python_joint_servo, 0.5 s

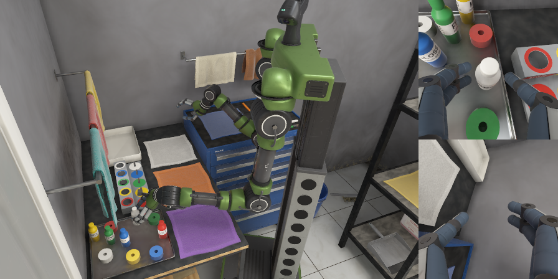R joints 16 -6 134 2 -100 -3, 538 -339 231, 91 -19 -37, 37 -8 93, 60, tips 0 -39 146, 12 38 147, -12 38 147. L joints 13 -4 104 43 -60 70, 599 279 61, 67 22 -71, 31 -95 0, 51, tips 0 34 146, 12 -33 147, -12 -33 147. Torso joints 713. Base. Camera 134 1126 1104, 14 -81 -58, -99 -17 0
right.servo_j([0.279, -0.103, 2.344, 0.036, -1.751, -0.050])
right.gripper.move(0.060)
right.move_thumb(0.000, -0.039, 0.146)
right.move_index(0.012, 0.038, 0.147)
right.move_middle(-0.012, 0.038, 0.147)
left.servo_j([0.218, -0.072, 1.814, 0.746, -1.048, 1.222])
left.gripper.move(0.051)
left.move_thumb(0.000, 0.034, 0.146)
left.move_index(0.012, -0.033, 0.147)
left.move_middle(-0.012, -0.033, 0.147)
torso.move(0.713)
base.move(0.000, 0.000, 0.000)

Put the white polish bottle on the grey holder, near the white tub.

left.gripper.move(0.028)
left.move_thumb(0.000, 0.021, 0.144)
left.move_index(0.012, -0.021, 0.146)
left.move_middle(-0.012, -0.021, 0.146)
